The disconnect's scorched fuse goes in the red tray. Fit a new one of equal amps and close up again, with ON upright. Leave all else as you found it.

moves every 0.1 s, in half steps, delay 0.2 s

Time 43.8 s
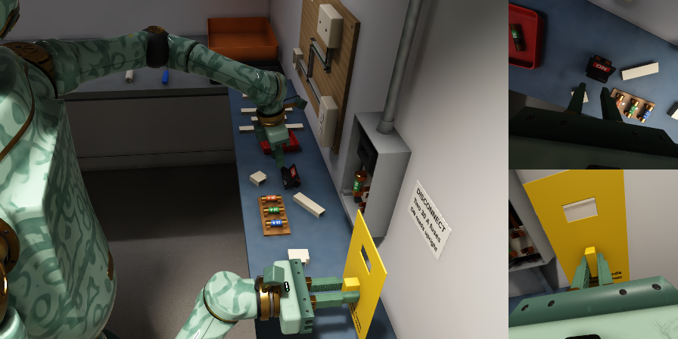C538 R544641351599500510510500400015e449653287 L516658461514599507525503403028e441590482

L494500408494514515500e544494458
L494500428495512511500
L496500448497508507500
L497500472498504504500
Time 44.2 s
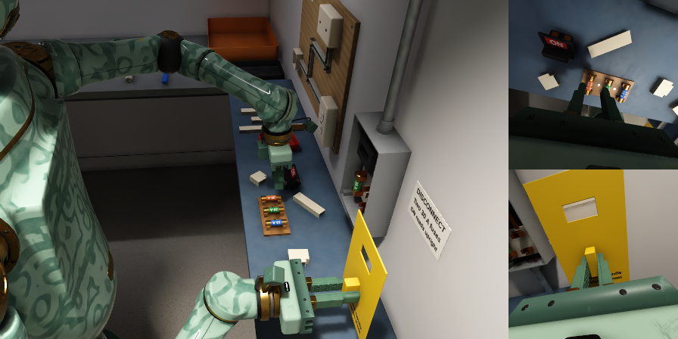C538 R544641351600500510510500400015e449653287 L515659442505600503515502401028e451589473

hold
hold
hold
hold
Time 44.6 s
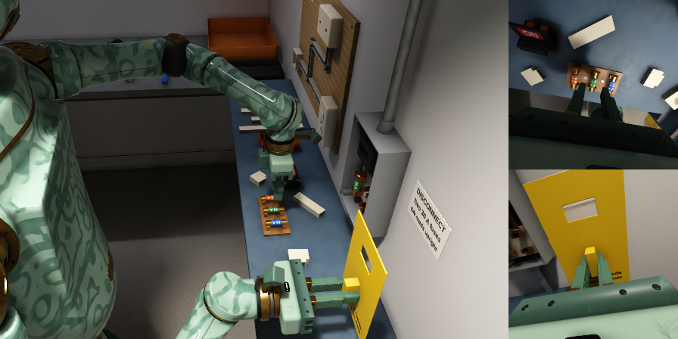C538 R544641351599500510510500401015e449653287 L514659433500600501511501401028e454589470

L496514498
L493530497
L489542495
L489542495
L493540497500498500500
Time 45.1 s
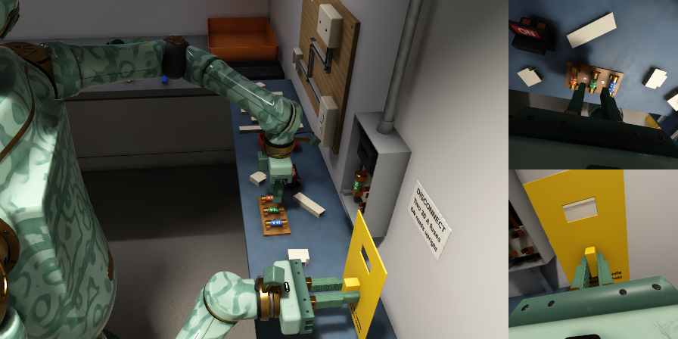C538 R544641351599500510510500401015e449653287 L514662433500600500511500401028e454591470

L496534498
L500526500
L500518500
L500510500
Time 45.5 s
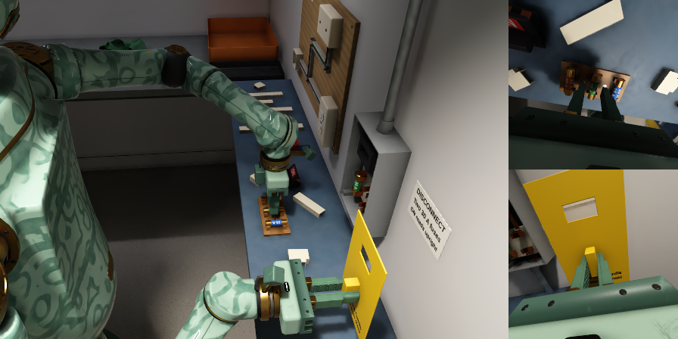C538 R544641351599500510510500401015e449653287 L512670432500600501511501401028e454596469

hold
L498502499
L500500500500500500472
hold
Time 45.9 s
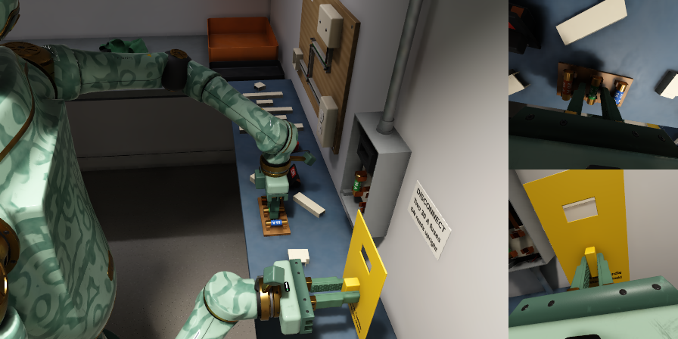C538 R544641351599500510510500401015e449653287 L512673432500600501511501401028e454598468

hold
L498500499
hold
hold
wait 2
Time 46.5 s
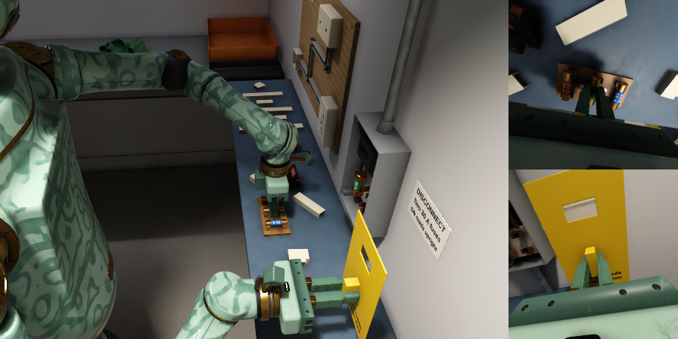C538 R544641351599500510510500401015e449653287 L512673432500600501511501401012e454598468

hold
L498500499
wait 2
L498474499
L501448498502500496500
L509434493503500488500
L516440483502500479500
L525454474505500469500
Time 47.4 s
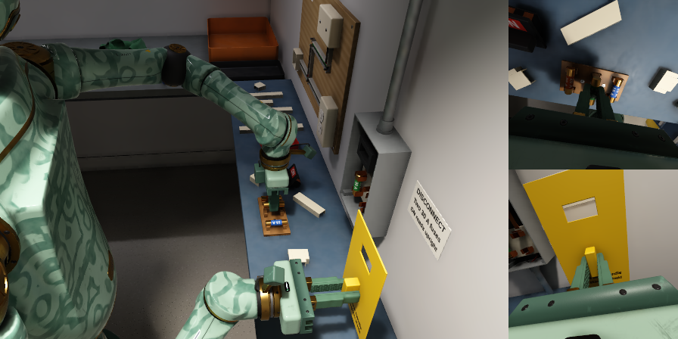C538 R544641351599500510510500401015e449653287 L512669432501600501511501401012e453595470

L531466468505500463500e498486506
L534472467504500460500e499492502
L532474466504500460500
L530474467504500460500
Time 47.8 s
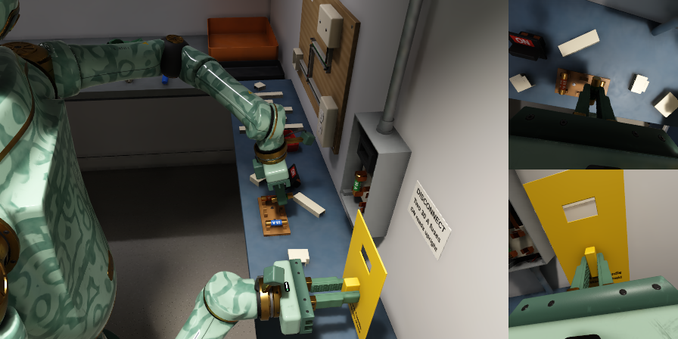C538 R544641351599500510510500401015e449653287 L518658426524597504512502401012e453590471

L530474467504500460500
L531472468506500461500
L532472466506500461500
L531470468504500460500
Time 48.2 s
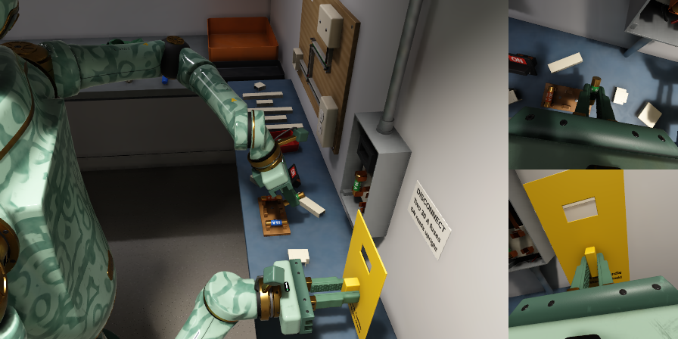C538 R544641351599500510510500401015e449653287 L525653420550586507512502401012e453591471

L531470468505500459500
L529470469507500459500
L530470467507500459500
L530470467504500460500
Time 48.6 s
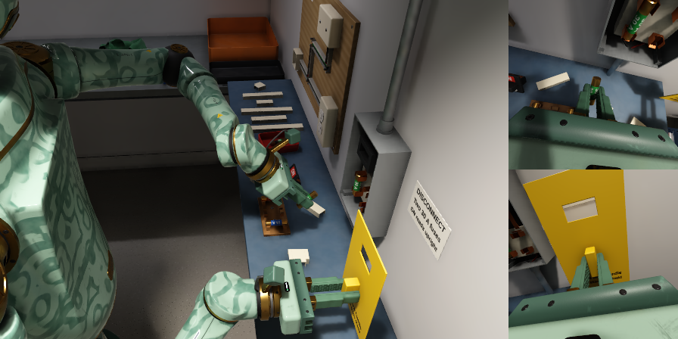C538 R544641351599500510510500401015e449653287 L532647413573568510512502401012e455594468

L530468467504500460500
L529468469506500461500
L527466468507500459500
L525466467505500459500
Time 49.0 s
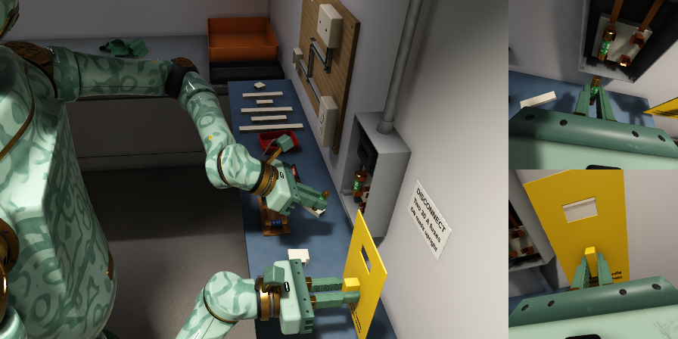C538 R544641351599500510510500401015e449653287 L538640406589545512512503401012e457600463

L525468467504500460500
L524470469505500463500
L521472472504500465500
L517476477504500471500e511508470
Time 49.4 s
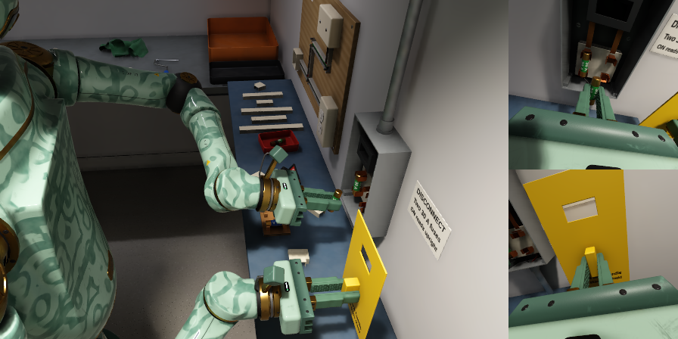C538 R544641351599500510510500401015e449653287 L544634399598518513513503401012e459606455

L512482483502500479500
L506490492502500490500
hold
hold
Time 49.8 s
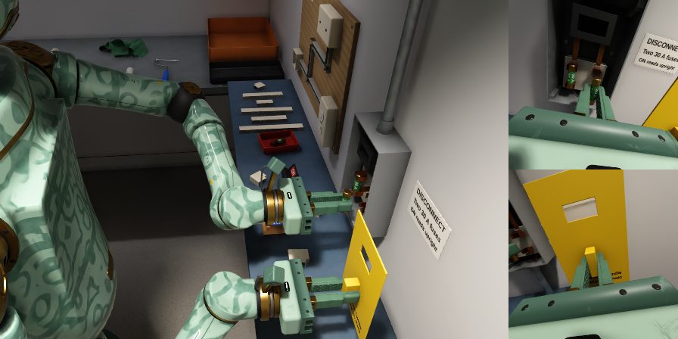C538 R544641351599500510510500401015e449653287 L547629394599499513513503401012e462608449

hold
hold
L513498501
L527498503499498502500
L531498503
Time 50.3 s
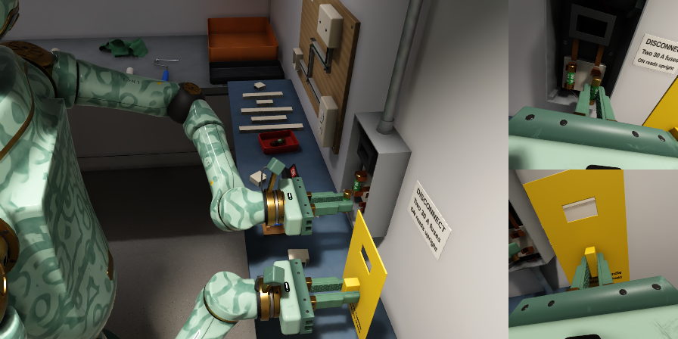C538 R544641351599500510510500401015e449653287 L547629394599499513513503401012e462608448

L525498502
L521498502
L517498501
L517500501
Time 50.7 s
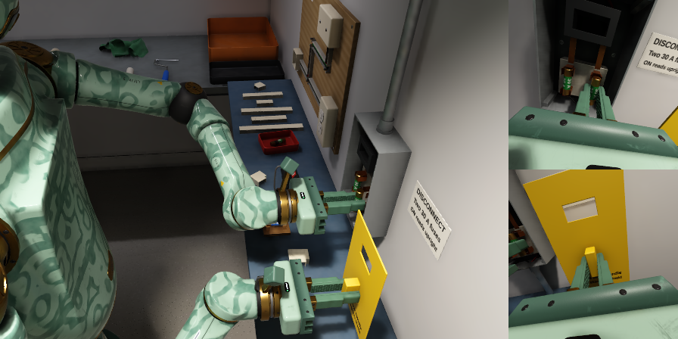C538 R544641351599500510510500401015e449653287 L553629395599500514514503401012e463607446

L514500502
L517502501
L523502503
L527504503
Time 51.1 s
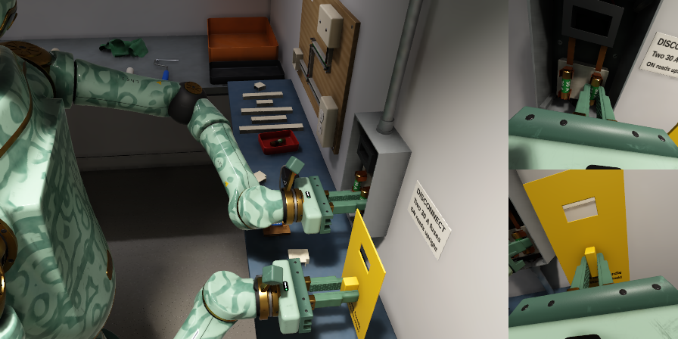C538 R544641351599499510510500401015e449653287 L555629395599499514514503401012e464606444

L524504504
L514502502
L506500501
L501500498
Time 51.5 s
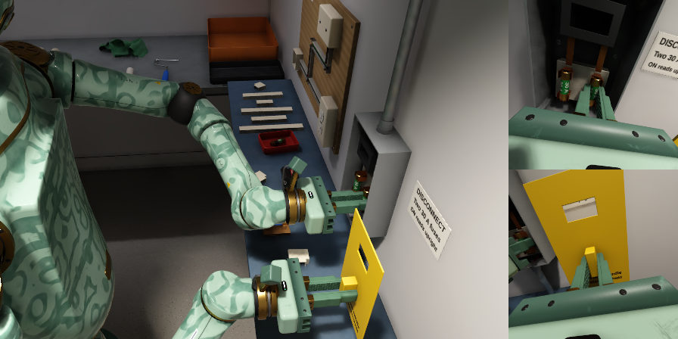C538 R543641351599499510510500401015e449653287 L557629395599499514514503401013e464606443

L494500498
hold
hold
hold
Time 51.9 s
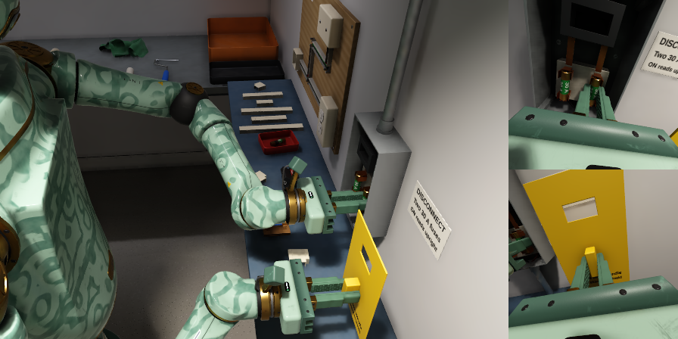C538 R545641351599500510510500401015e449653287 L557629395599499514514503401013e464606444

L497500497
L499500497500502500515
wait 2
L500498500
L496498500
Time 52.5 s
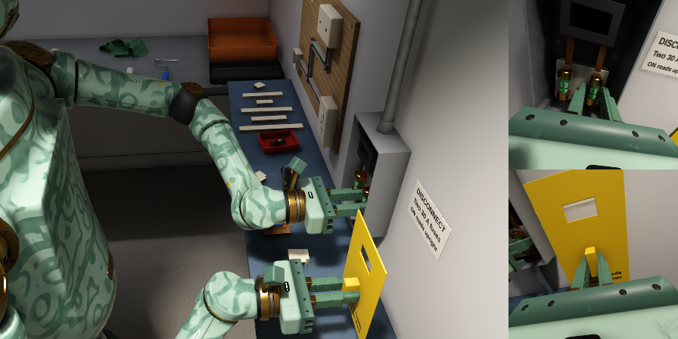C538 R544641351599500510510500401015e449653287 L557629395599499513513503401028e464606444

L472498499e497500512
L446500498499500502538
L433508514498500510500
L429516537498500519500
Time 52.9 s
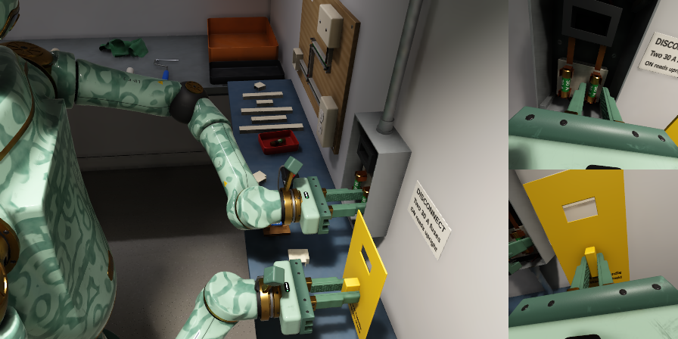C538 R544642351599500510510500401015e449653287 L553629395599499513513503401029e464606445

L443526560497500527500
R498496504 L458532576496500533500
R497488523 L468536584496500535500e463462575
R493480547500502500500 L467538586495500537500
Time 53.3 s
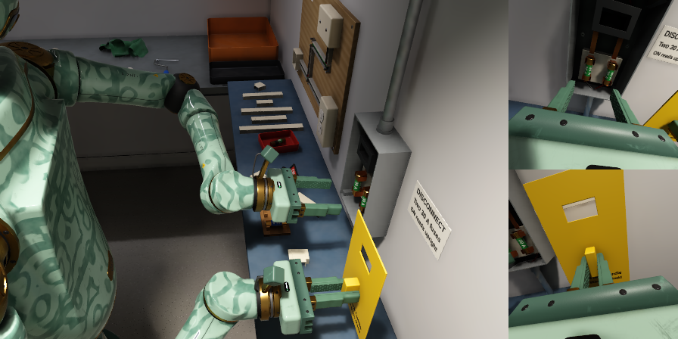C538 R544641351599499510510500401015e449653286 L541634404598515513513503401066e458607457

R489470570501504498500 L465538585495500537500
R487462586 L465538585495502537500
R486458592499502497500 L465536585495502537500
R486458592499502497500 L465534585495500537500
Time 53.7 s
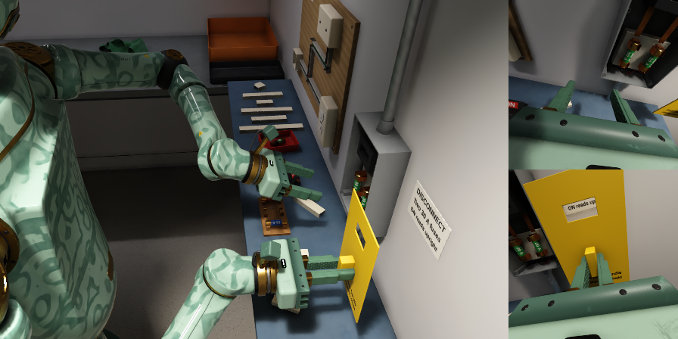C538 R543637362600499508508500400015e450654295 L534642421591540512512503401066e450599472

R486458592499504497500 L464536583497500538500
R489462591501502498500 L464536583497500538500
R497470582501502498500 L463534584495500537500
R505478570 L463534584495500537500
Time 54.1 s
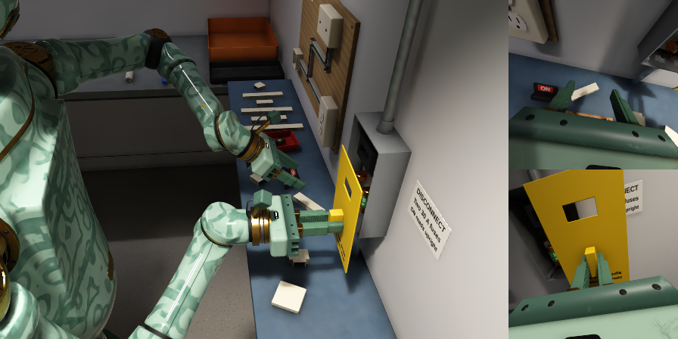C538 R541630379600498506506499400015e452653315 L528648437579561510511502401066e440591483

R510488552 L466532579495500537500e475460517
R512496538 L469528572496500533500
R508500521 L476520555498500525500
L481514538498502519500
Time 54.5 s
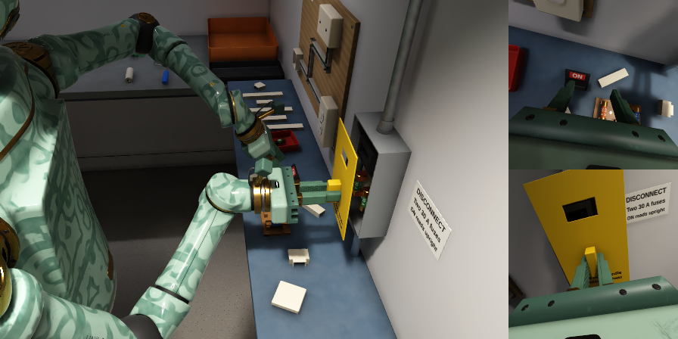C538 R542625394600497505505500400015e455648329 L520656455560580508511502401066e433583488

L489506519
R499498497
hold
hold
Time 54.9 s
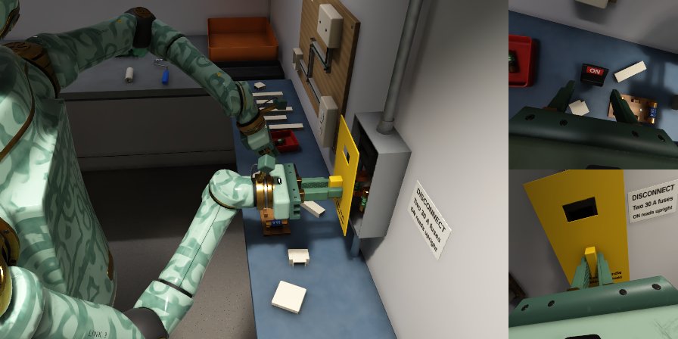C538 R543625397600497505505500400015e456647332 L516659464548587506510501400066e431580490

hold
hold
hold
R499500497
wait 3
R515498500501500498500
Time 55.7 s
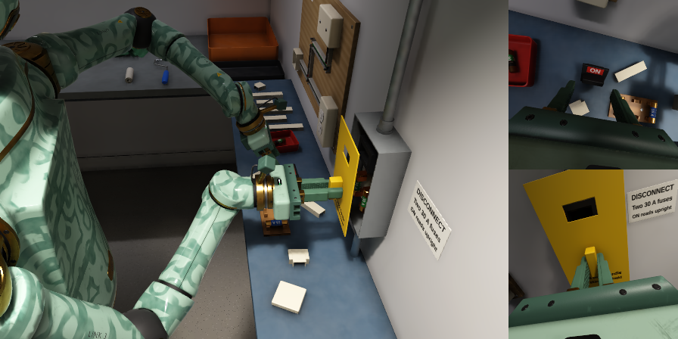C538 R543625396600497505505500400015e456647331 L516659464548587506510501401066e431581490

R530498502
R530498502
R518500504
R508502506
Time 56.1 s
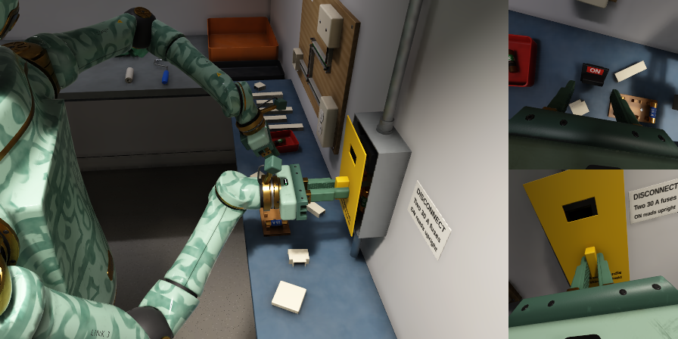C538 R547625397600496505505500400015e458646332 L516659464548587506510501401066e431581490

R502502505
R501504507
R501506507499498502500
R505502504498494504500
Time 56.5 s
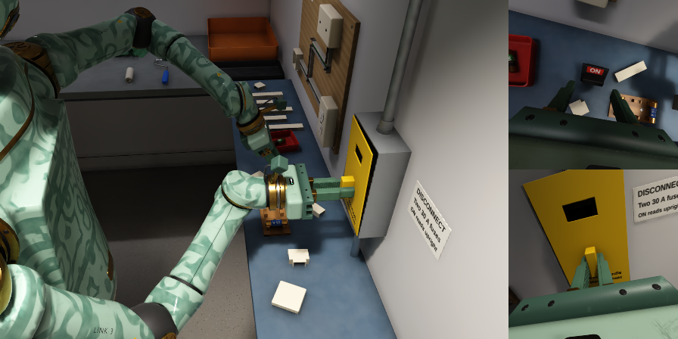C538 R549626398600496505505500400015e460645333 L516659464548587506510501401066e431581490

R507500503500492504500
R508500501501494503500
R510500502501496503500
R515500500
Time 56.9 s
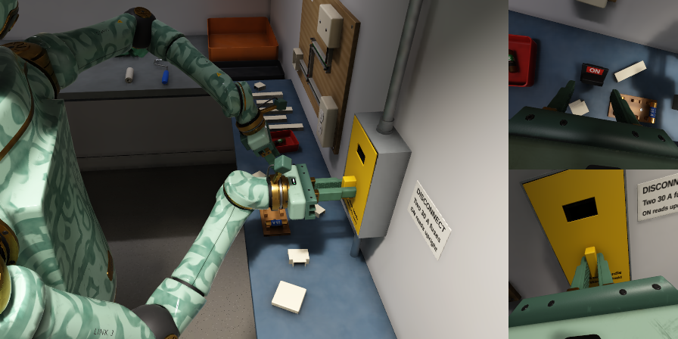C538 R550626398600499509509500400015e461645332 L516659464548587506510502401066e431581489

R522500499
R528502497 L502502501
R531504498
R522502499
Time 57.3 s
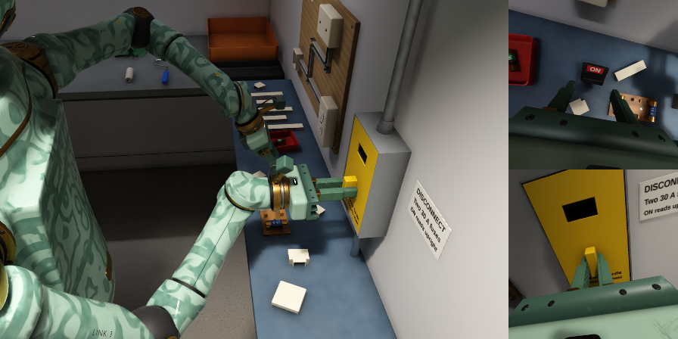C538 R550626398599499510510499401015e462645331 L515659464549587506510502401066e431581489

R512500498
R501498498
R494498498
R494498498500500500500
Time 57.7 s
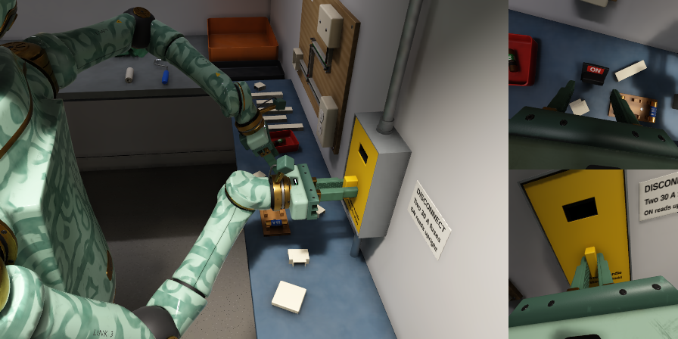C538 R550626398599500510510500401015e461645331 L516659464548587506510501401066e431581490

hold
hold
hold
R497498497
R499498497500500500519
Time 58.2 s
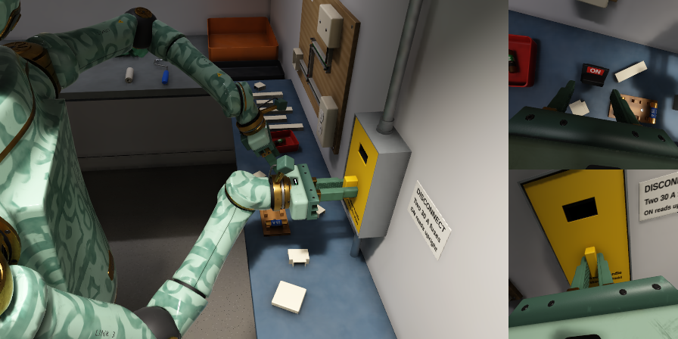C538 R550626398599500511511500401015e461645331 L516659464548587506510501401066e431581490

R501498498
hold
hold
R494500499
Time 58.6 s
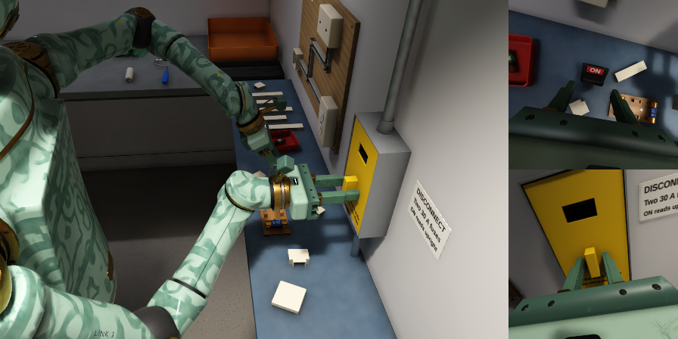C538 R550626398599500510510499401034e461645331 L516659464548587506510501401066e431581490

R471500496
R447498486500500500540 L500500500
R443498456500500500540 L506512501
R455500424500500500540 L515528500502498501500
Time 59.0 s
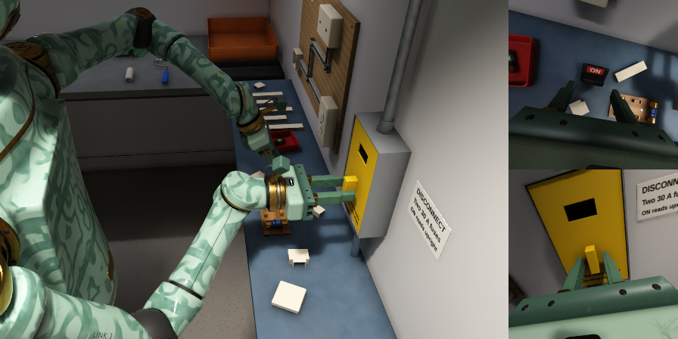C538 R547626397599500511511499401034e460646331 L516659464548587506510501401066e431581490

R476504400500500500523e480530411 L520536500
R493502390 L522534501
R499502386 L516528503
R498502388 L510522502
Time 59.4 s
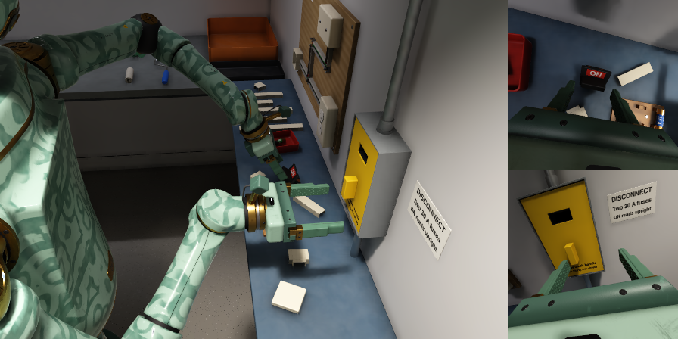C538 R539626385599500511511499401090e453652319 L519664464548588507511502401066e434583488

R499502393 L506512501
R499500402 L504506500500500500460
R499500423 L502502501500500500460
R500500445 L500500500500500500460
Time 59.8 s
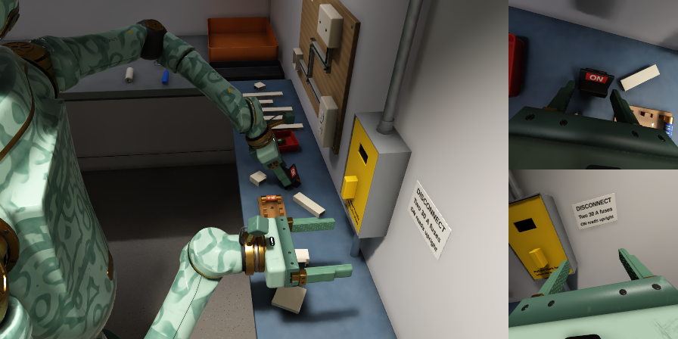C538 R538627359599500511511500401090e450655298 L522669464548588507511502401066e437586486

R499500471 L498500499500500500490
L498500499500500500490
L500500500500500500490
hold
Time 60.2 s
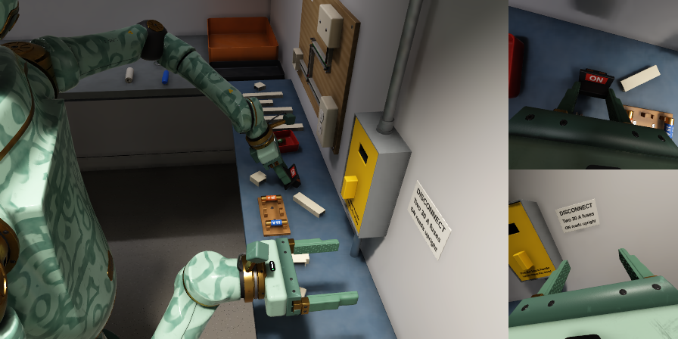C538 R538627350599500511511499401090e447653286 L522670464548588507511502401047e438586485

hold
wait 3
L494470498
L488442493501500498500
L490418478502500494500
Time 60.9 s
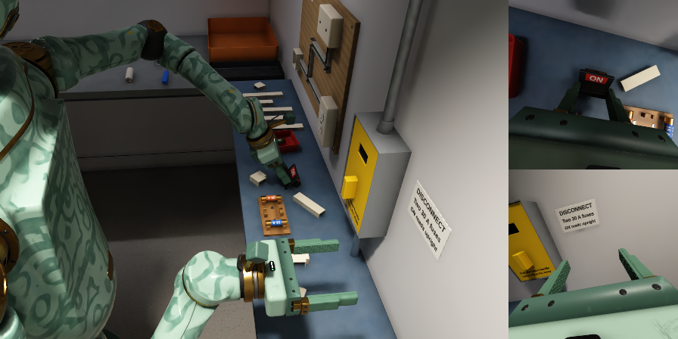C538 R538627350599500511511499401090e447654287 L522670465548588507511502401047e438586485

L495414456503500488500
L503416434502500481500
L511424415501500477500
L514426408502500475500e527478483
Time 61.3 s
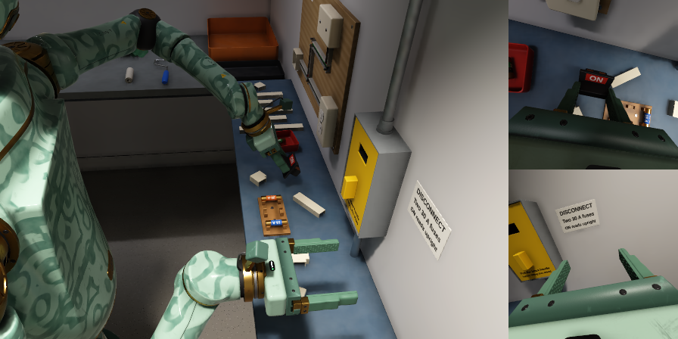C538 R538627350599500511511499401090e447654287 L520655460552585508511503401047e434580488

L513428405504500476500
L512428407504500476500
L512428407502498475500
L514428408502498475500
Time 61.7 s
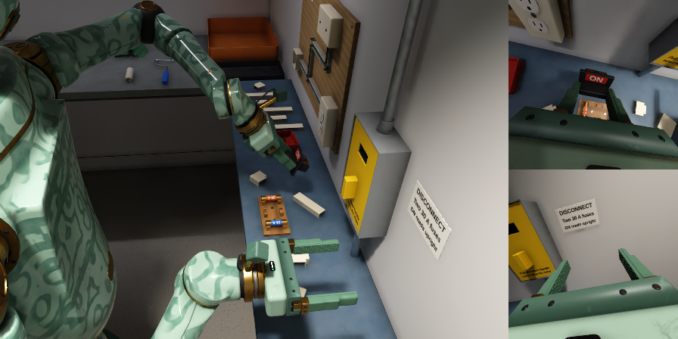C538 R538627350599500511511499401090e447654287 L523640442566575510512503401047e439575485

L514428408502500475500
L518428409503500473500
L521430411502500475500
L532432416502500475500
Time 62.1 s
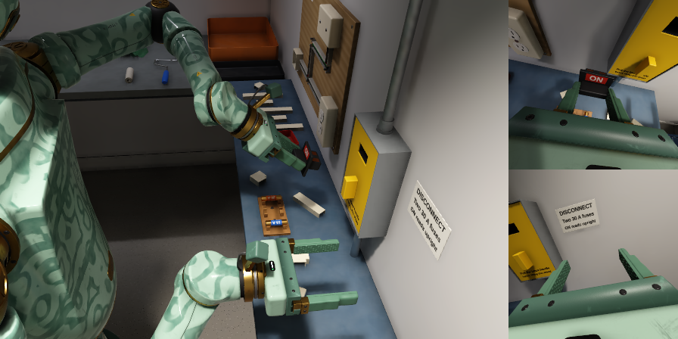C538 R538627350599500511511499401090e447654287 L526625422578561512513503401047e449572476

L542438424503500477500
L538452442501500483500
L528468460500500489500
L514482482501500494500
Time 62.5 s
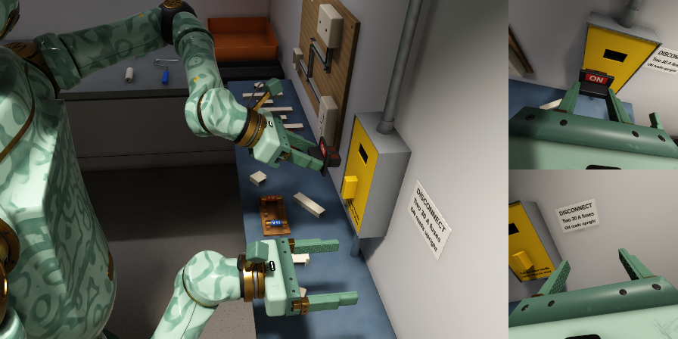C538 R538627350599500511511499401090e447654287 L532611405588546513513502401047e459569463

hold
hold
L498500499
hold
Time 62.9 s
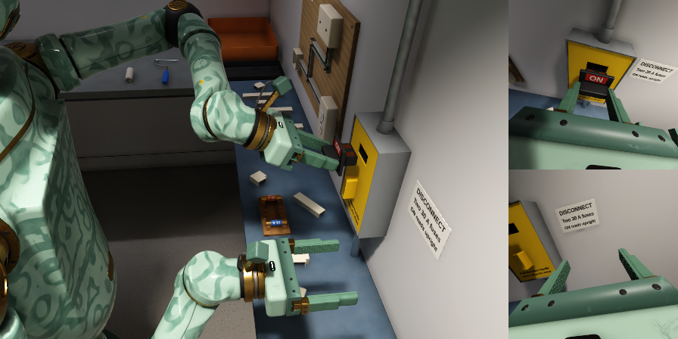C538 R538627350599500511511499401090e447654287 L536606399590542513514502401047e462568458

hold
hold
L508500501
L517500501499500497500
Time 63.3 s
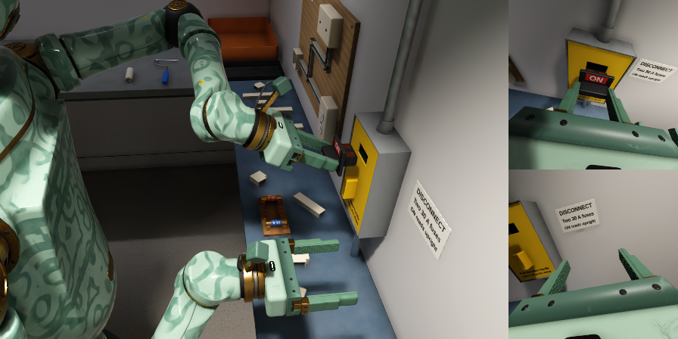C538 R538627350599500511511499401090e447654287 L536606399590542513514502401047e462568458

L522500499
L524498500
L525498502
L529498504
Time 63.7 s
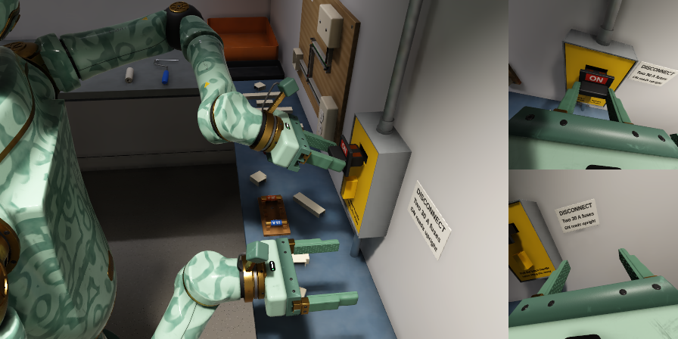C538 R538627350599500511511499401090e447654287 L539607399590541513514502401047e463569457

L533500504
L531500503
L525502502500502500500
L523504501
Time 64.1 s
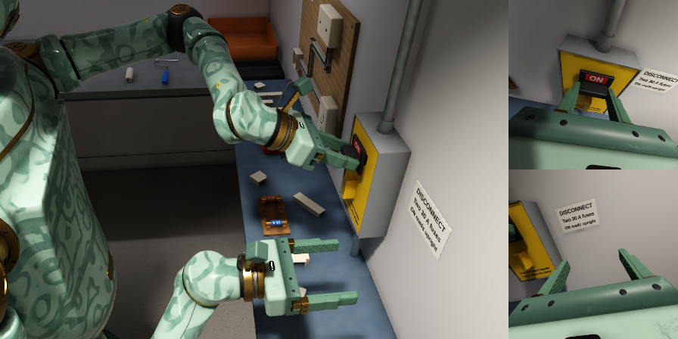C538 R538627350599500511511499401090e447654287 L546606400590541514514502401047e464569456

L531504505
L533506504
L523504503
L511504500
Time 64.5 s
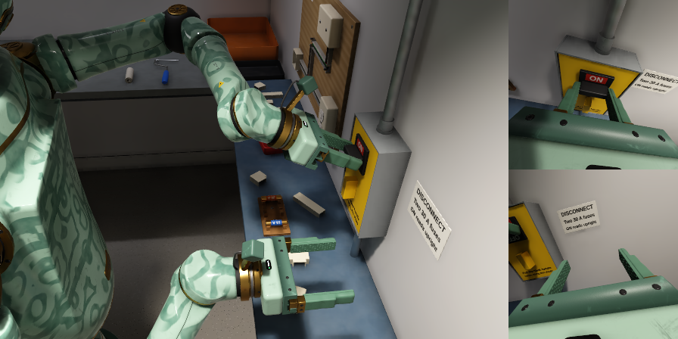C538 R536626350599500511511499401090e447654287 L547606401590542513513502401047e464570455

L501502498
L495500496e501496498
L495500496
hold
